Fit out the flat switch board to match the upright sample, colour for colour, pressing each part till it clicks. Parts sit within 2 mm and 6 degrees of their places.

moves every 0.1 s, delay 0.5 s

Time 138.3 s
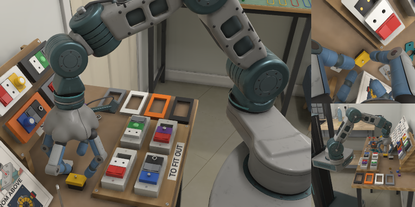C536 R452643376496599484476483404048t500467629i532500657m500534627r468500657e518550406

R500503498
R501507496500501500500
R501510496
R501511498
R500512499
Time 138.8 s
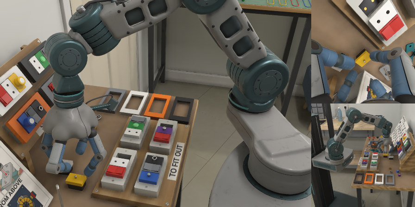C536 R452642376496598483478483404048t500467629i532500657m500534627r468500657e517551407

R500510500
R500506500
hold
hold
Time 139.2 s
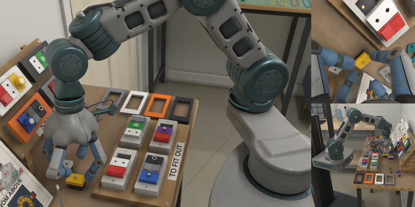C536 R452645375496598483477483404048t500467629i532500657m500534627r468500657e517551406

hold
Ri497500501r503500501
hold
hold
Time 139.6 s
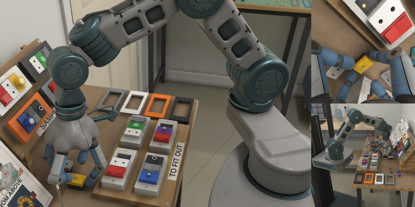C536 R452649375496598483477483404048t500467629i532500657m500534627r468500657e515552406

Ri497500501r503500501
Ri497500500r503500500
Ri496500500r504500500
Ri495500499r505500499
Ri495500499r505500499
Ri494500498r506500498
Ri493500498r507500498
